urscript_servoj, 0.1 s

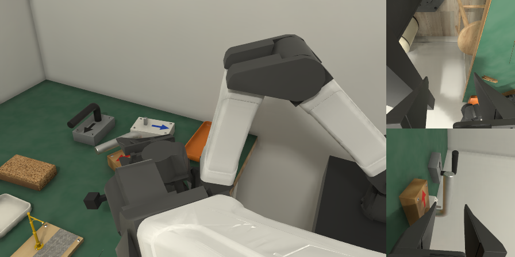R joints 23 48 123 -68 154 101, 572 -226 92, 75 -65 -10, 8 -6 100, 46. L joints 40 7 118 36 65 -41, 285 49 111, -5 -51 -86, 99 5 -9, 75. Camera 207 265 557, 32 -77 -56, -91 -40 4
servoj([0.4058, 0.8330, 2.1431, -1.1819, 2.6848, 1.7603]) # right
rq_move(98) # right
servoj([0.7043, 0.1283, 2.0586, 0.6314, 1.1357, -0.7181]) # left
rq_move(0) # left

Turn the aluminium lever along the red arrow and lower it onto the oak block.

servoj([0.4542, 0.7325, 2.2433, -1.1769, 2.6827, 1.7641]) # right
